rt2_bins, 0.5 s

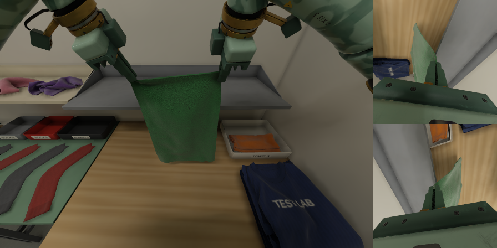R 485 -98 493, 47 -2 -88, -88 -4 -47, 3. L 477 147 497, 42 -24 -88, 91 12 40, 3. Base. Head 0 40. Camera 140 0 610, 77 0 -64, 0 -100 0

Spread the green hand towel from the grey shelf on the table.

0 160 132 76 128 128 128 255 160 131 90 135 113 110 255 128 128 128 128 128
